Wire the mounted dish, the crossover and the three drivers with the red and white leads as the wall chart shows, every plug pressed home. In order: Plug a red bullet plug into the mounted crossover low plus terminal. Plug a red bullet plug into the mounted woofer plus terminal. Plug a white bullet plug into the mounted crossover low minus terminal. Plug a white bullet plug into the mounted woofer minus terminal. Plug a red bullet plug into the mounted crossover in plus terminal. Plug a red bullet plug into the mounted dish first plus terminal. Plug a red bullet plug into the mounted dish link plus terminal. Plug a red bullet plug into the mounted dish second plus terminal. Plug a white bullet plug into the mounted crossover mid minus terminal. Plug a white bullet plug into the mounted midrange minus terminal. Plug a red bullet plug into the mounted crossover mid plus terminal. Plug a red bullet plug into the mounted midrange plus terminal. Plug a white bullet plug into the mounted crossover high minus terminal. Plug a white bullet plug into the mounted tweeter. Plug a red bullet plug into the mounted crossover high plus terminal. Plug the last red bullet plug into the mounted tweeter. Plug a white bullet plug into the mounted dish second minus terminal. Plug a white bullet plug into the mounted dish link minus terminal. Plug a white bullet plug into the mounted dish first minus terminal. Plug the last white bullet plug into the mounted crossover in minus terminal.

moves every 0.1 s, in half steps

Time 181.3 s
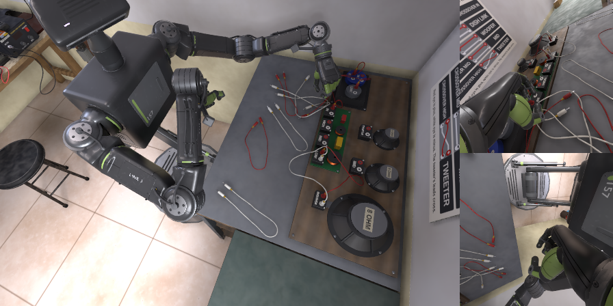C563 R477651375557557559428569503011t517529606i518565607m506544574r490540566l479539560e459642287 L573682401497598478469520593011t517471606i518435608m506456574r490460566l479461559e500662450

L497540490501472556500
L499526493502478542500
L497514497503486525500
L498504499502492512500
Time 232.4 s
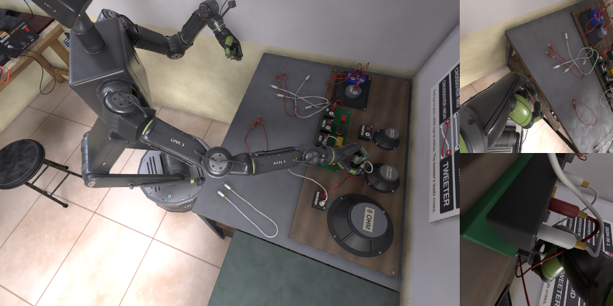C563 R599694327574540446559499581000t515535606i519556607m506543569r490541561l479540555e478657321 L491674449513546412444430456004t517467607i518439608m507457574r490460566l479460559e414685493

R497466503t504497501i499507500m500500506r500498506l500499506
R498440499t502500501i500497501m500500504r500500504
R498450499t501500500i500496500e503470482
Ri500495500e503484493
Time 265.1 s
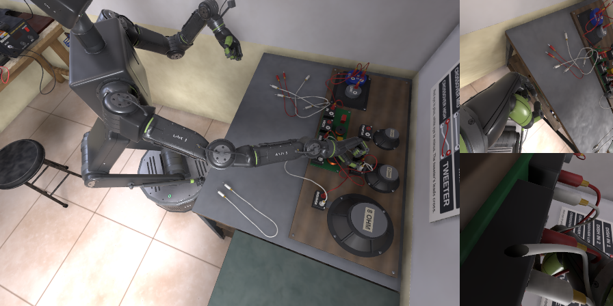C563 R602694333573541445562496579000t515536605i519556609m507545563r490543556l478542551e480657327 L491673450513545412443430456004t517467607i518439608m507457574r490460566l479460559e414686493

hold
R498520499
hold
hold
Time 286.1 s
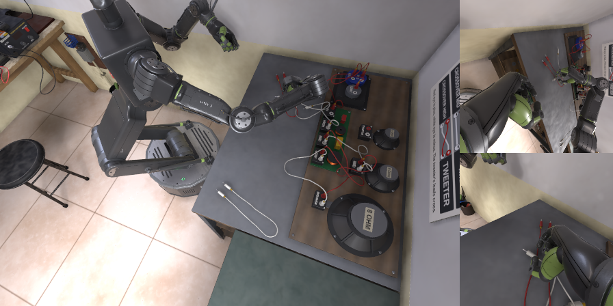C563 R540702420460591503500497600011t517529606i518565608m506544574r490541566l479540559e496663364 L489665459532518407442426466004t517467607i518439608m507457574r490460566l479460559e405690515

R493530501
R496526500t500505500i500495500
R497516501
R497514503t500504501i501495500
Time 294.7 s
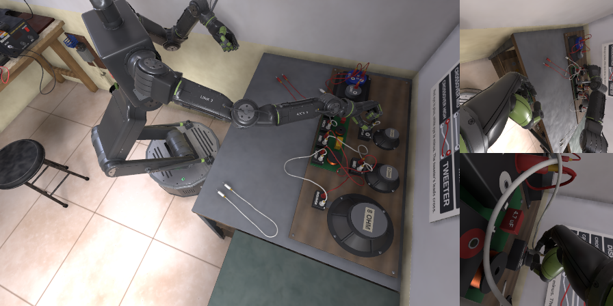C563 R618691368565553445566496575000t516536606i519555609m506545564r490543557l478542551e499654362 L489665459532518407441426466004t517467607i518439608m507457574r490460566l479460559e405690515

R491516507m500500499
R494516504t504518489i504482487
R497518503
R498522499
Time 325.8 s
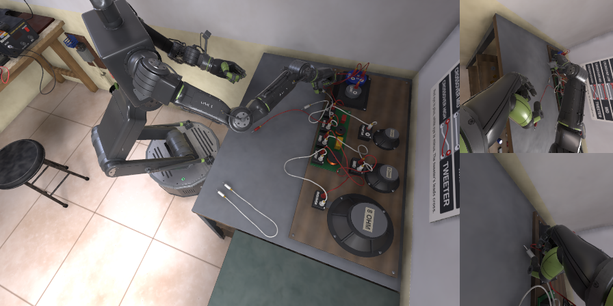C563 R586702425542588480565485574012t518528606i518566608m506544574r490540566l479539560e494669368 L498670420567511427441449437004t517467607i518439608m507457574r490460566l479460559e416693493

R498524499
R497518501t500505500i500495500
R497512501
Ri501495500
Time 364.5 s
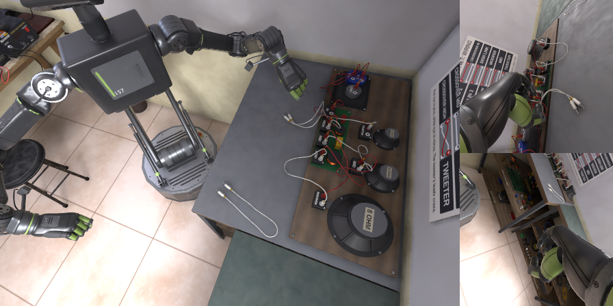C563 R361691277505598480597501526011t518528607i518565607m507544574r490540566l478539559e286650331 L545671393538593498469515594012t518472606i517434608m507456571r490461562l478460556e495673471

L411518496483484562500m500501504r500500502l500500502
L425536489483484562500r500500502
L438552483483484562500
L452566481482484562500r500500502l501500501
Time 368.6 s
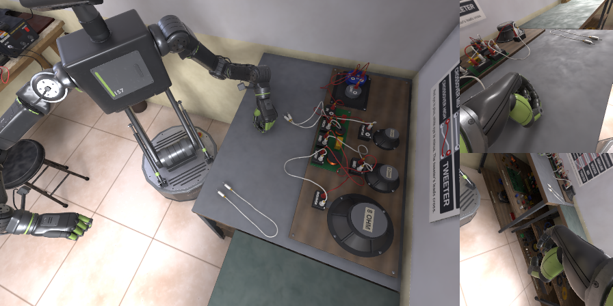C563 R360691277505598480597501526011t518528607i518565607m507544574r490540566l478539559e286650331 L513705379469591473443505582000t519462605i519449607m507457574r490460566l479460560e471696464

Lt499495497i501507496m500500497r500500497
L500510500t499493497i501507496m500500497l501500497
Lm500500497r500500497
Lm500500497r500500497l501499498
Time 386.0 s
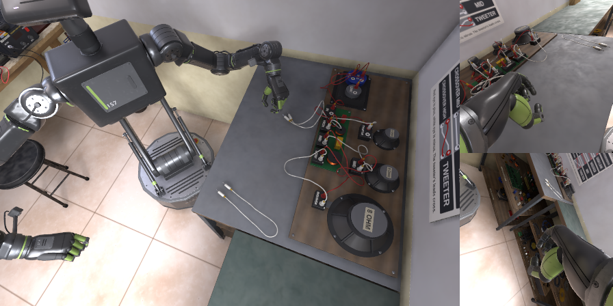C563 R365691263506598480595500532011t518528607i518565607m507544574r490540566l478539559e288651313 L525690397470591472439504579010t517471607i518435608m506457575r490460566l479461560e473688464

B495518543
B497512529
hold
hold
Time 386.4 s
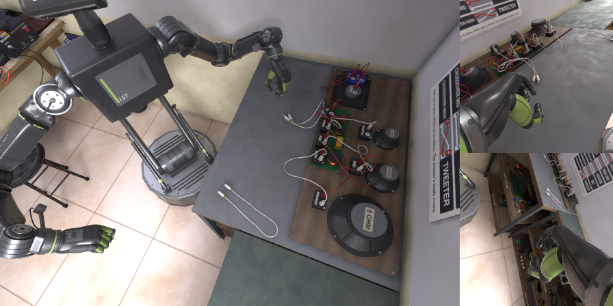C563 R383690267507598480592501540011t518528607i518565607m507544574r490540566l478539559e301651309 L530691415472591469432504573010t517471607i518435608m506457575r490460566l479461560e471688476

hold
hold
hold
hold
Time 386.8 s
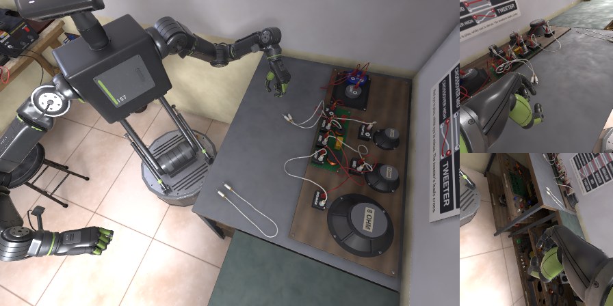C563 R382691266508598481592501540011t518528607i518565607m507544574r490540566l478539559e300651309 L529691414472591469432504573010t517471607i518435608m506457575r490460566l479461560e471688475

hold
hold
L522500498498506499500
L548500498497512497500
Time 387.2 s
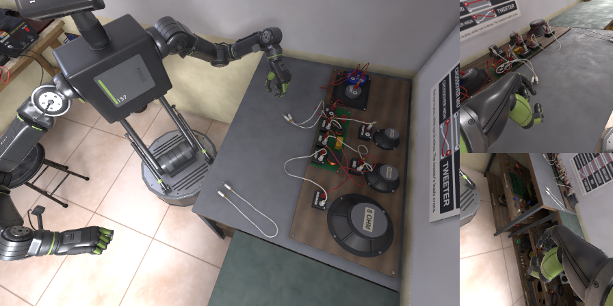C563 R382691266508598481592501540011t518528607i518565607m507544574r490540566l478539559e300651309 L530691414472591469433505574010t517471607i518435608m506457575r490460566l479461560e472687475

L585500493500514496500
L614500490506510496500
L629492492510504496500
L627486500510498496500
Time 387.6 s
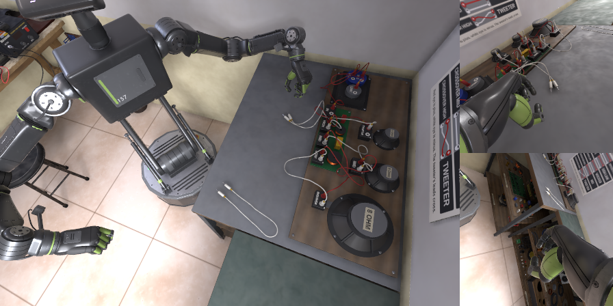C563 R382691266508598481592501540011t518528607i518565607m507544574r490540566l478539559e300651309 L552690412471592474440504580010t517471607i518435608m506457575r490460566l479461560e489676470

L611488508505496498500
L588492512500496500500
L556500510497498503500
L527504507495500502500
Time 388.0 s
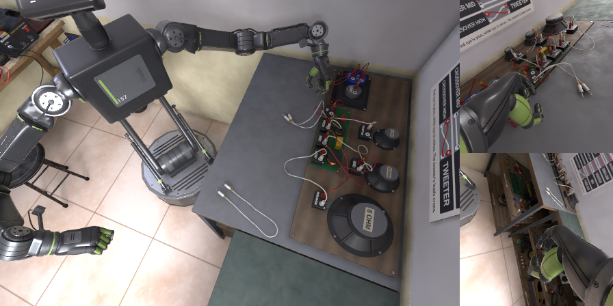C563 R382691266508598481592501540011t518528607i518565607m507544574r490540566l478539559e300651309 L571689414470592474439502579010t517471607i518435608m506457575r490460566l479461560e502663462

L510506502496500500500
hold
L500498500498500499500
hold
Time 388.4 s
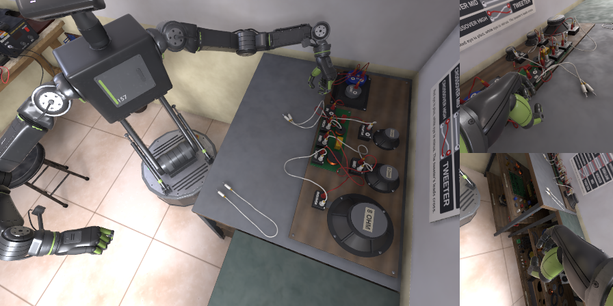C563 R382691266508598481592501540011t518528607i518565607m507544574r490540566l478539559e300651309 L573690414470591472439504579010t517471607i518435608m506457575r490460566l479461560e503663461

L498498499
hold
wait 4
L497498501
hold
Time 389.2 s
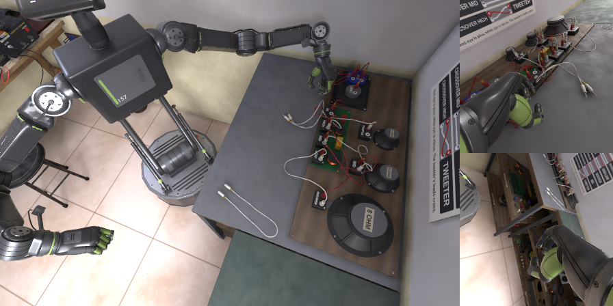C563 R382691266508598481592501540011t518528607i518565607m507544574r490540566l478539559e300651309 L573690414470591472439504579010t517471607i518435608m506457575r490460566l479461560e503663461

hold
L498496499
hold
L494500498
L481514484
L465530469500502500500
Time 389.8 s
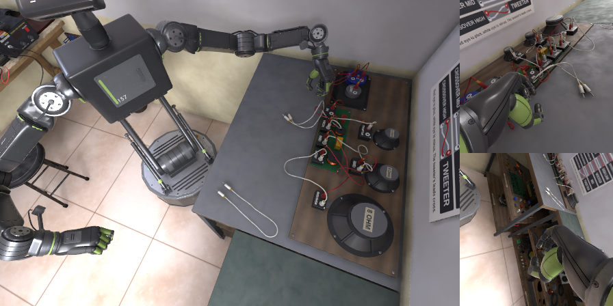C563 R382691266508598481592501540011t518528607i518565607m507544574r490540566l478539559e300651309 L570692412470591472439504579010t517471607i518435608m506457575r490460566l479461560e502665462

L457540461
L459540464
L471538475497500501500
L486534488
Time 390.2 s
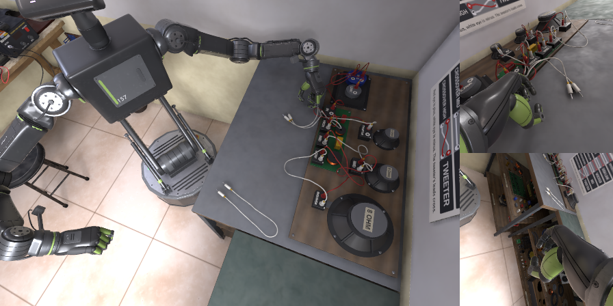C563 R382691266508598481592501540011t518528607i518565607m507544574r490540566l478539559e300651309 L563701405469591472439504579010t517471607i518435608m506457575r490460566l479461560e496673462

L495528496
L498522499t500495500i500505500
L498516499
L500510500i501505500
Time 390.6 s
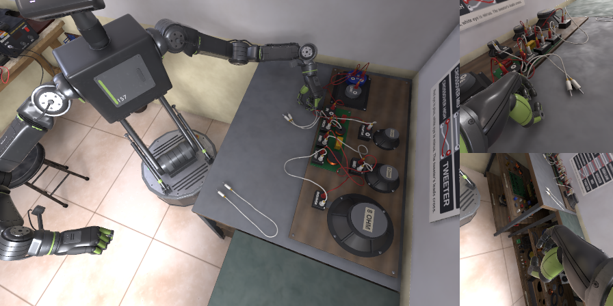C563 R382691266508598481592501540011t518528607i518565607m507544574r490540566l478539559e300651309 L563705405470591471439505579004t518467606i518439608m506457575r490460566l479461560e495675462

Li501505500
L500508500i501505500
Lt499498501i500505500
Lt499497501i500505500
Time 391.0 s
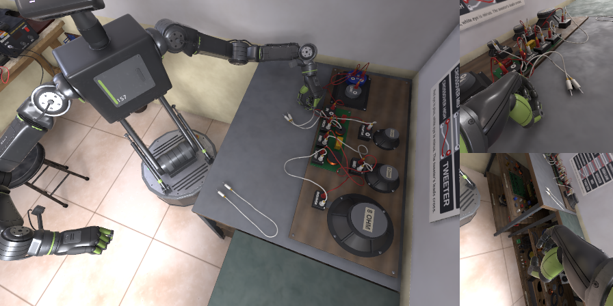C563 R382691266508598481592501540011t518528607i518565607m507544574r490540566l478539559e300651309 L563705405470591471439505579000t519466606i519445608m507457575r490460566l479461560e495675462

Lt499497501i501505500
Lt499497500i501505499
Lt499497500i501505498
hold
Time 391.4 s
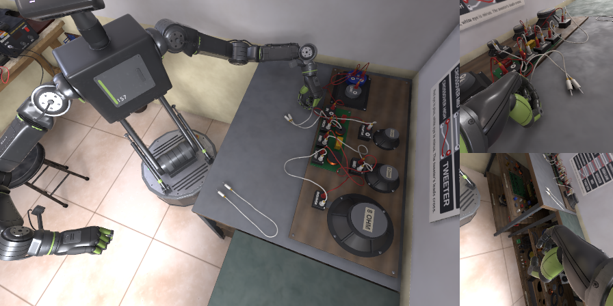C563 R382691266508598481592501540011t518528607i518565607m507544574r490540566l478539559e300651309 L563705405470591471439505579000t519463605i520450607m507457575r490460566l479461560e495675462

Lt498497501
Li500502499
Lt499496501
L501504498
Lt499496500
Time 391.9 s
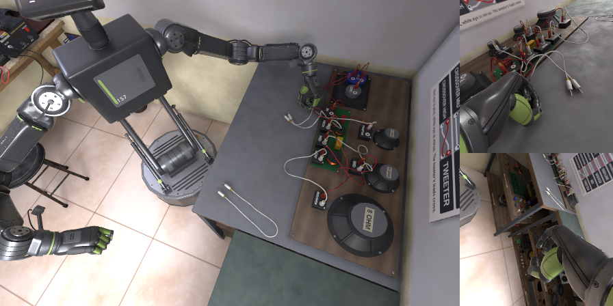C563 R382691266508598481592501540011t518528607i518565607m507544574r490540566l478539559e300651309 L563705405470591471439505579000t519461607i519450608m507457575r490460566l479461560e495675462

Lt499496500i500501500
Lt499500500
Lt499497498i501504497m500500499l500500499
L500504500t499498498i501503497r500499499
L498498499t499502500i500496499r500499500
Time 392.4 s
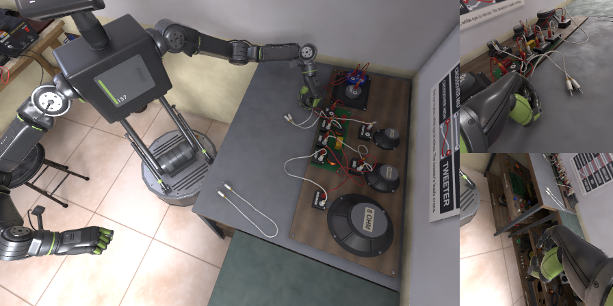C563 R382691266508598481592501540011t518528607i518565607m507544574r490540566l478539559e300651309 L563705405469591472439505579000t518461606i520449608m507457574r490460565l478461559e495675462

L498494499t499508501i498489500l500500501
Lt499510501i498486501m500500501
L499490502
L499478502t500504500i499495500
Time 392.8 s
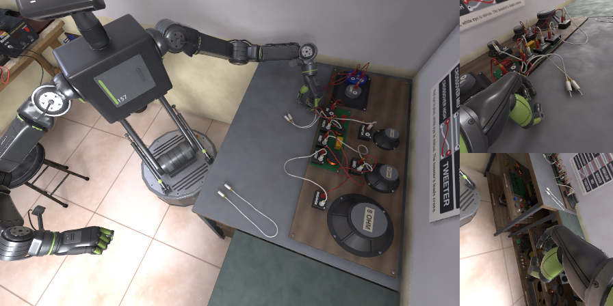C563 R382691266508598481592501540011t518528607i518565607m507544574r490540566l478539559e300651309 L562703405469591472439504579009t517470606i518436608m507457575r490459566l478461560e495675462

L514458512
L544432540
L557428551
L538452535
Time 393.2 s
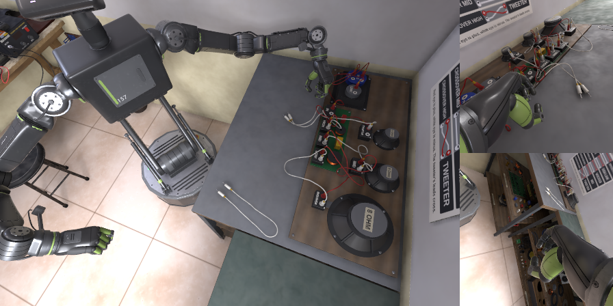C563 R382691266508598481592501540011t518528607i518565607m507544574r490540566l478539559e300651309 L571691412469591471439505579010t517471606i517435608m507457575r490459566l478461560e501666462

L516480515
hold
hold
hold
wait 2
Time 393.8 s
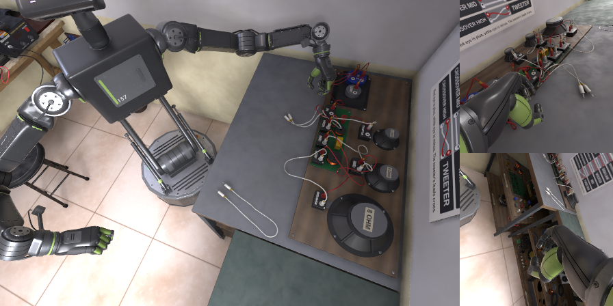C563 R382691266508598481592501540011t518528607i518565607m507544574r490540566l478539559e300651309 L572690413469591472440505580010t517471606i517435608m507457575r490459566l478461560e503663461

L484498491
L466496482
L443494470500502500500
L425492461
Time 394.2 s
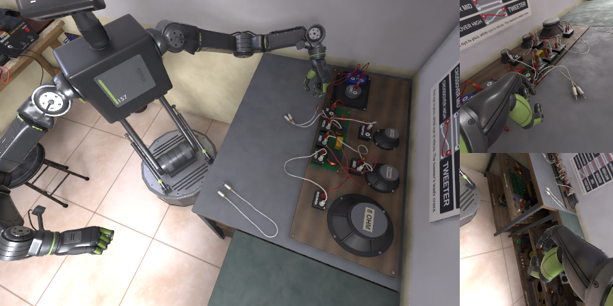C563 R382691266507598481592501540011t518528607i518565607m507544574r490540566l478539559e300651309 L566689410470591472440505580010t517471606i517435608m507457575r490459566l478461560e499668464

L410490451500504500500
L403488448
L397488445
L391490443499504502500
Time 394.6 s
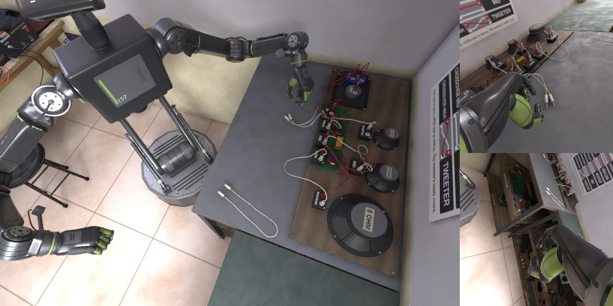C563 R382691266508598481592501540011t518528607i518565607m507544574r490540566l478539559e300651309 L546688399470591473441504580010t517471606i517435608m507457575r490459566l478461560e490677468

L388494440
L393500444499504502500
L420510459499504502500
L454514475500504500500
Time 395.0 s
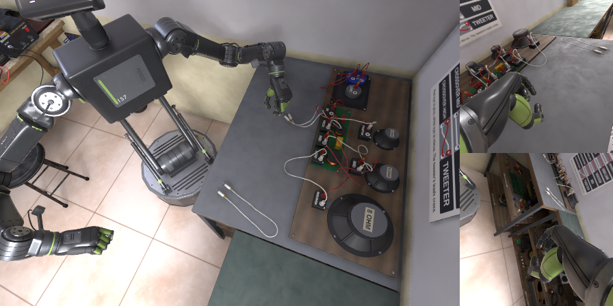C563 R382691266508598481592501540011t518528607i518565607m507544574r490540566l478539559e300651309 L524688388469591474443504582010t517471606i517435608m507457575r490459566l478461560e483684469

L477514487
hold
L498502499
hold
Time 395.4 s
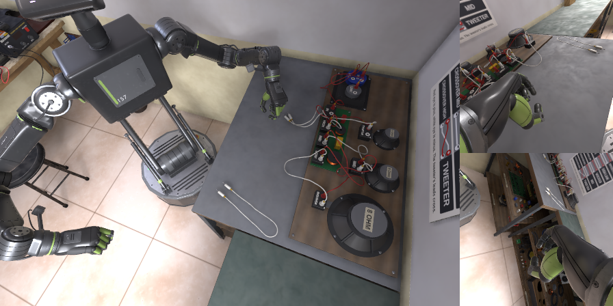C563 R382691266508598481592501540011t518528607i518565607m507544574r490540566l478539559e300651309 L521690386469591474443504582010t517471606i517435608m507457575r490459566l478461560e481685468

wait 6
L502498501
hold
hold
hold
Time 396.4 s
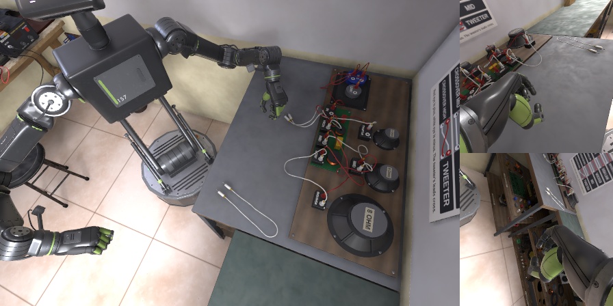C563 R382691266508598481592501540011t518528607i518565607m507544574r490540566l478539559e300651309 L522690386469591474444504582010t517471606i517435608m507457575r490459566l478461560e481685468

L483516489
L467534476499500502500
L461544469
L464542472
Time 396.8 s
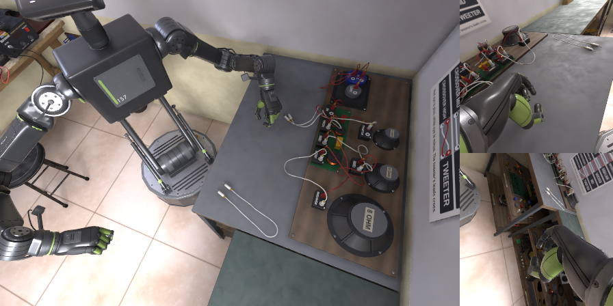C563 R382691266508598481592501540011t518528607i518565607m507544574r490540566l478539559e300651309 L515697381468591474444504582010t517471606i517435608m507457575r490459566l478461560e478689467

L475540481
L489536491
L496530499e481514494
L500524500t500495500i501505500
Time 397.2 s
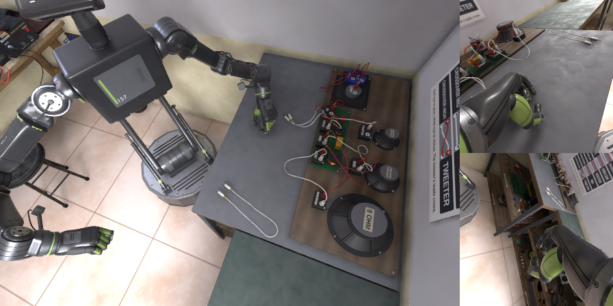C563 R382691266508598481592501540011t518528607i518565607m507544574r490540566l478539559e300651309 L513704379468591474443504582010t517471606i517435608m507457575r490459566l478461560e473692467

L500516500
L499512502i501505500
Li500505500
Li500505500
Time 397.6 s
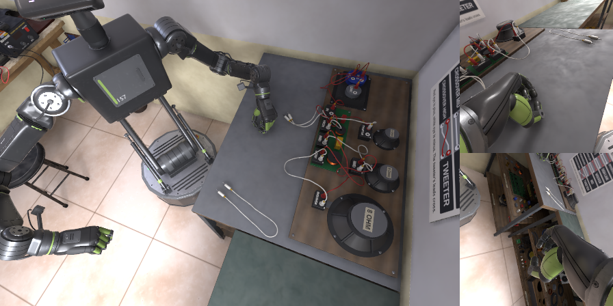C563 R381691266508598481592501540011t518528607i518565607m507544574r490540566l478539559e300651309 L513705380468591474443504582002t519467605i518442608m507457575r490459566l478461560e472693467

Lt499499501i501505500
Lt499497501i501505500
Li501505500
Lt499496501
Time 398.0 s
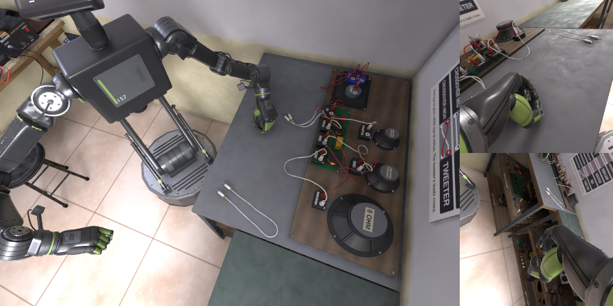C563 R381691266508598481592501540011t518528607i518565607m507544574r490540566l478539559e300651309 L513705380468591474443504582000t519464605i520448608m507457575r490459566l478461560e472693467

Li500502500
Lt498497501
hold
Lt499497501
L503506499
Lt499497501
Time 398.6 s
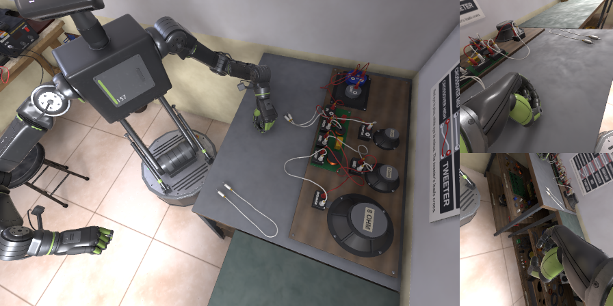C563 R381691266508598481592501540011t518528607i518565607m507544574r490540566l478539559e300651309 L513705379468591474443504582000t519461606i519449608m507457575r490459566l478461560e472693466

Lt499497501
hold
L500508500t498500500i500502499m500500499
L500506500t499498499i501504498l501500499
L500502500t499501500i500500499
L500496500t499507502i499492500
Lt498511501i498487500
